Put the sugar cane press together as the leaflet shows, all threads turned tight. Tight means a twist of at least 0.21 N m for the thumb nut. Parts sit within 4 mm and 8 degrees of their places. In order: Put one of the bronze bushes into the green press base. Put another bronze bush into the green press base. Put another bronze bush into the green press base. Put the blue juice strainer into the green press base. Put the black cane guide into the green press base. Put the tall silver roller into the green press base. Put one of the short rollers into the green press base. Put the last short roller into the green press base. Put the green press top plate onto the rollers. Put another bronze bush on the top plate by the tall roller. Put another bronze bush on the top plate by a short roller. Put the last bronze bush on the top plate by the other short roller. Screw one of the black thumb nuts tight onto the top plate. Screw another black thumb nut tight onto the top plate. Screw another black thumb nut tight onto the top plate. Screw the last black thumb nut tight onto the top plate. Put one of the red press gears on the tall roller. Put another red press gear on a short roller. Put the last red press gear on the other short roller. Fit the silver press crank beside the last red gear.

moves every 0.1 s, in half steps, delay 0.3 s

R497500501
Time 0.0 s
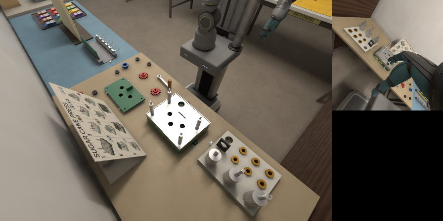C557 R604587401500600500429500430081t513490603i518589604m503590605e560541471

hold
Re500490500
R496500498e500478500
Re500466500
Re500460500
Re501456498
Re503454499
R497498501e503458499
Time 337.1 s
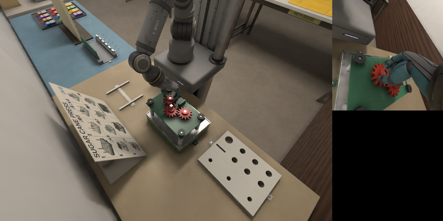C557 R504630351500600495600500496021t514521605i518554605m504554605e511534402

R498498499
hold
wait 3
Rt500517495i499489497
Rt500508498i499495499m500497499
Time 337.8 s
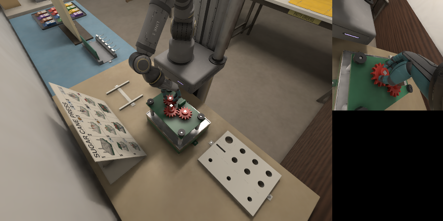C557 R504630351500600495600500495021t514521604i518555605m504554605e511534402

R498498499500502500500t500499500i500501500m500501500
hold
Rt500499500i500502500m500502500
R499496502500502500500t500499500i500502500m500502500
R499494502t500497500i500503500m500504500
R499486502t499492500i500508500m500509500
R497474501t499493500
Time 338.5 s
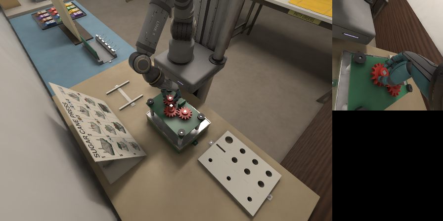C557 R504630351500600495600500495025t514519605i518557606m504556605e511534402

R497452501t499496500
R497436501t499500500i499502500
R499440502500498500500
R499456502
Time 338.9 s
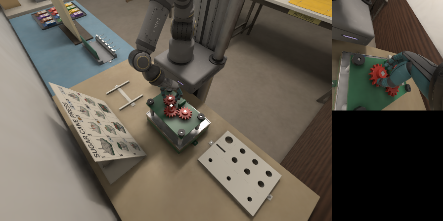C557 R504628351500600495600500494039t513512605i518564606m504564605e511533403

hold
R498490499501498498500
hold
hold
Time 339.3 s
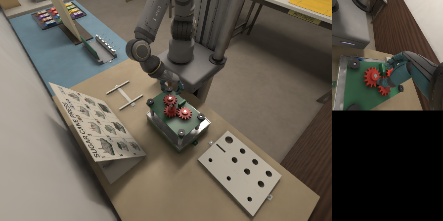C557 R504619351499600495600500495040t513513605i518565606m504565605e512532408

R498500499500500500500
hold
R494500504500502500500
R485502509501506498500
R465508518503516497500
R441514528505526493500
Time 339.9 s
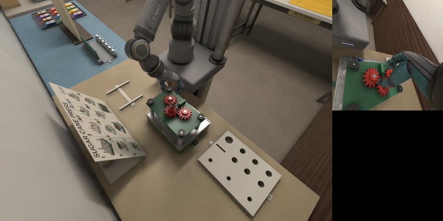C557 R504618351500600495600500495040t513513605i518565606m504565605e512532409

R414520541506540490500
R392526553507552488500
R373530563508564486500
R362534569509570484500
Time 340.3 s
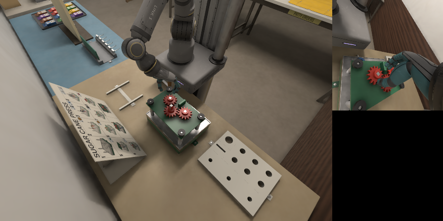C557 R500619353501600497599498488040t513513605i518565606m504565605e511532408

R356534573507574483500
R356534573505576483500
R355534575503580482500
R356534573500582483500
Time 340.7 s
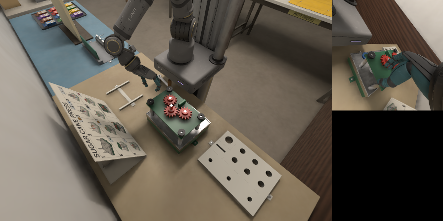C557 R481624362509600499589492456040t513513605i518565606m504565605e505534405

R356532573498586484500
R357532571495590485500
R361530571495592487500
R364528568494594489500
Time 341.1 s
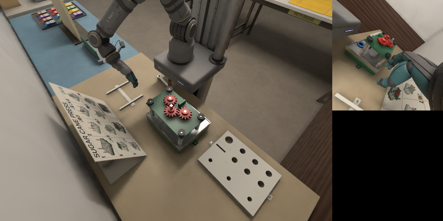C557 R457629374519598495560485421040t513513605i517565606m504565605e491540401

R373524563494594493500
R382520558493594495500
R391516551495594496500
R400512544494594498500
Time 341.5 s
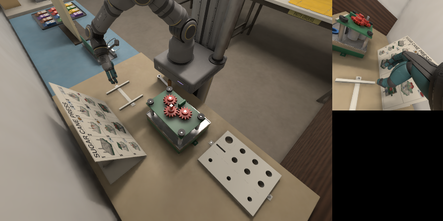C557 R434635385522596482512479403040t513513605i517565606m504565605e478549404

R412508535498594499500
R424504527500594500500
R434498518502594501500e534474481
R447494509506594500500
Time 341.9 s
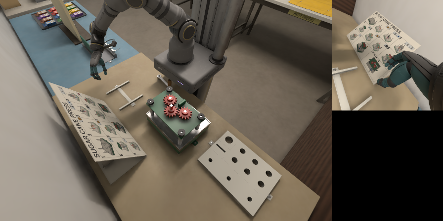C557 R414638394512595470460477411040t513513605i517565606m504565605e472552408

R461488499509592499500
R476482490512592496500
R494476478514590493500
R511468468516590487500
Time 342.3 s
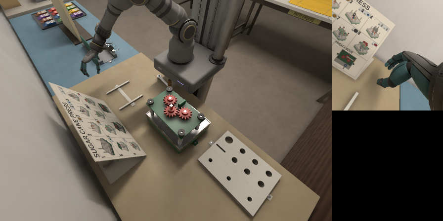C557 R402638399495595468420477444040t513513605i517565606m504565605e476548406

R530462454518586483500
R549454444520584478500
R560452438519576475500
R566452438515566474500
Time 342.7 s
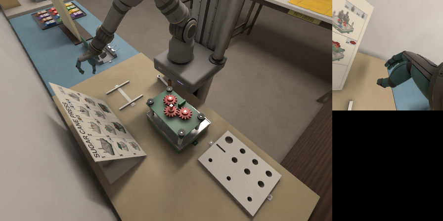C557 R398635397485597481402483490040t512513605i517565606m504565605e488542402

R559460446511550479500
R548472457507532483500
R531482472505518489500
hold
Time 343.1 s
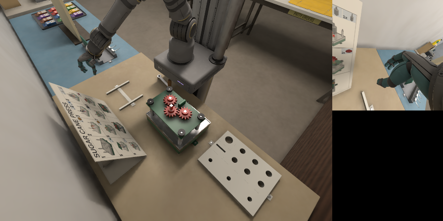C557 R406628390492600496406494534040t512513605i517565606m504565605e497537402

hold
hold
hold
hold
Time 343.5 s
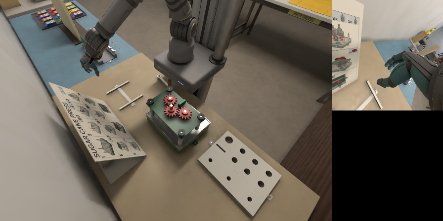C557 R413624384499600500412500547040t512513605i517565606m504565605e499537402

R500488500500502500500i500501500m500501500
R500476504500506500500
R503466519500520500500
R508464538500538500500
R512474561500564500500
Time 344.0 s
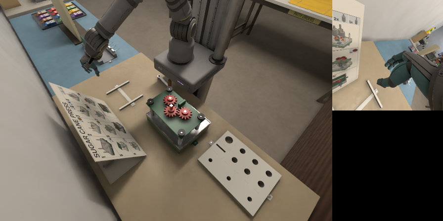C557 R413624384500600500412500547040t512513605i517566606m504566605e499537402

R516484578500584500500
R518494594500600500500
R521500602500608500500
R522504606500612500500
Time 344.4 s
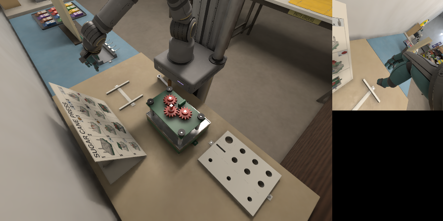C557 R414618389500600500422500563041t512513605i518566606m504566605e500536403

R522508606501612498500
R522510604501610498500
R522510600501608498500
R519508590500596500500
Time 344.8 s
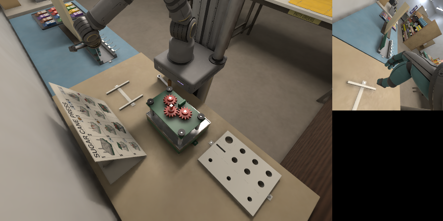C557 R418618405499600499471500596041t512513605i518566606m504566605e497538401

R515506575500580500500
R510504556500558500500
R506504537500540500500
R505502519
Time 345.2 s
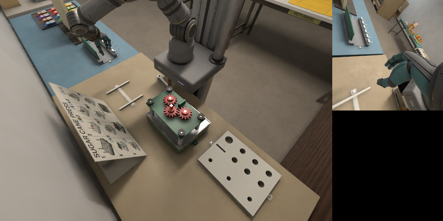C557 R421620422500600500532500595041t512513605i518566606m504566605e488543399

hold
hold
hold
hold
